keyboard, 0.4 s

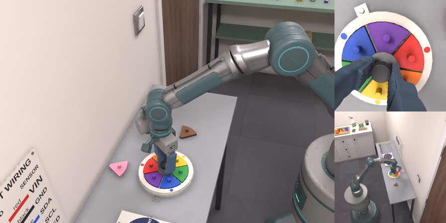R -52 866 742, 0 100 -1, -57 1 82, 28. Camera 910, -3 65 76, 100 4 0

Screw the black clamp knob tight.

> d3 w1 e13 x28
